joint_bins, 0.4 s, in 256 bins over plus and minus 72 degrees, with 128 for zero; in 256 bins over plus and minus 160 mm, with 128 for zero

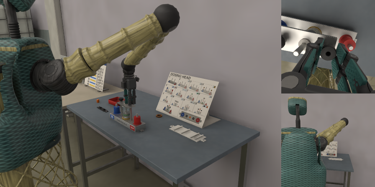R joints 137 51 29 130 -79 -57 89, 553 -272 166, -1 1 -100, -48 -88 0, 28. Torso joints 728. Base. Camera -678 -1042 668, 83 47 -30, 48 -88 -4

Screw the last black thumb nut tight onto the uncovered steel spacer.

131 124 123 128 130 133 206 53 128 128 128 128
